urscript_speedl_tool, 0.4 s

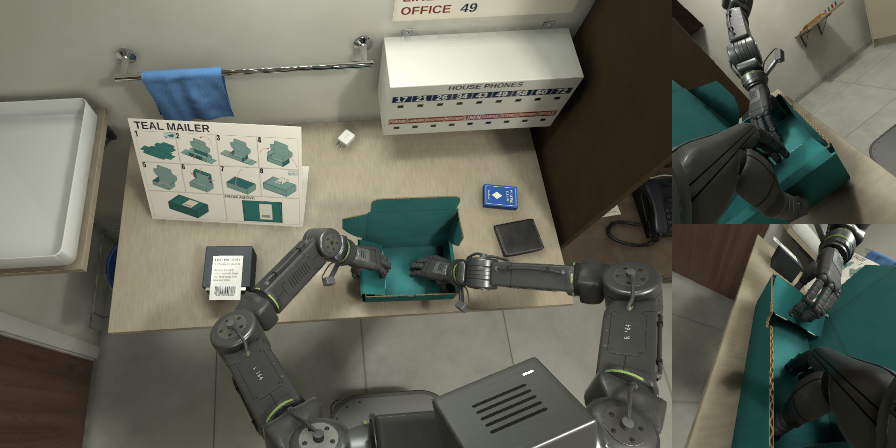R 237 1236 358, 4 100 -1, -88 4 48, 81, tips 13 -7 103, 18 89 104, 3 90 105, -11 90 102, -23 87 86. L 81 1198 364, 13 99 -11, -99 12 -4, 51, tips 12 -5 104, 18 -67 106, 3 -70 105, -10 -67 103, -23 -65 92. Base. Camera 2052, -1 92 39, 100 1 0

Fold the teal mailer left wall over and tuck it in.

speedl(in_tool([0.000, 0.000, 0.000, 0.00, 0.00, 0.00]), a=5) # right
rq_move(0) # right
set_thumb([0.000, 0.000, 0.000]) # right
set_index([0.000, 0.000, 0.000]) # right
set_middle([0.000, 0.000, 0.000]) # right
set_ring([0.000, 0.000, 0.000]) # right
set_little([0.000, 0.000, 0.000]) # right
speedl(in_tool([-0.001, 0.016, 0.025, -0.11, 0.27, -0.01]), a=5) # left
rq_move(136) # left
set_thumb([0.001, -0.020, 0.000]) # left
set_index([0.000, 0.009, -0.002]) # left
set_middle([0.000, 0.008, -0.003]) # left
set_ring([-0.001, 0.002, -0.002]) # left
set_little([-0.002, -0.001, 0.000]) # left
set_base([0.000, 0.000, 0.000])
